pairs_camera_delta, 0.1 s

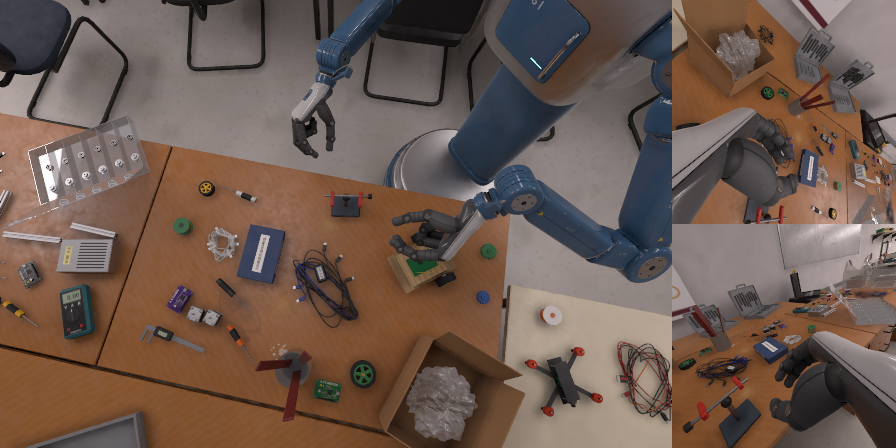R -49 -240 1141, 27 83 49, -91 38 -15, 30, tips 22 40 176, 34 92 178, 9 92 178, -14 57 93, -30 56 84. L 155 20 877, -91 -13 39, -3 -93 -37, 29, tips 22 -40 176, 33 -91 178, 9 -90 177, -14 -57 93, -30 -56 84. Camera 1977, 0 -25 -97

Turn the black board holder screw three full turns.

R: position x=+14 y=+26 z=+41 rotation rx=+2.0 ry=+0.2 rz=-3.7 grip=-6 thumb thumb_x=+1 thumb_y=+8 thumb_z=-2 index index_x=-1 index_y=-3 index_z=-1 middle middle_x=+0 middle_y=-3 middle_z=-2 ring ring_x=+0 ring_y=+1 ring_z=-1 little little_x=+0 little_y=+0 little_z=-1 | L: position x=+16 y=-21 z=+46 rotation rx=+2.0 ry=+1.5 rz=+1.7 grip=-5 thumb thumb_x=+0 thumb_y=-6 thumb_z=-1 index index_x=+0 index_y=+3 index_z=-1 middle middle_x=+0 middle_y=+1 middle_z=-1 ring ring_x=+0 ring_y=+0 ring_z=+0 little little_x=+0 little_y=+0 little_z=-1
